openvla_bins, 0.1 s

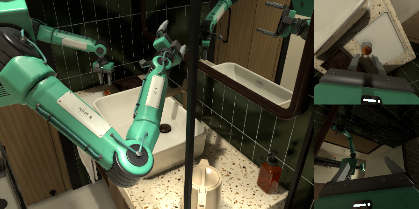R 66 -260 1134, 28 -69 66, -59 -67 -45, 110. L -294 -128 1713, 3 85 53, -94 -16 29, 44. Base. Camera 1746, -3 -85 -52

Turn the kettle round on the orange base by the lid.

143 149 126 127 123 167 255 128 128 128 128 128 128 101 128 128 128
